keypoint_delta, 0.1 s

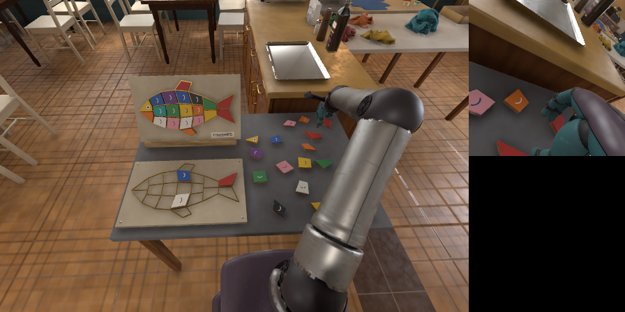R 378 639 705, -1 100 0, 32 0 95, 48, tips 15 15 124, 24 78 125, 6 79 126, -10 40 66, -22 39 60. Base. Head -3 52. Camera 704, 0 79 62, 100 0 0

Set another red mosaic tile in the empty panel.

R546507533483501511522500491t500500500m500500500r500500499l501500500 B500500500 E499500
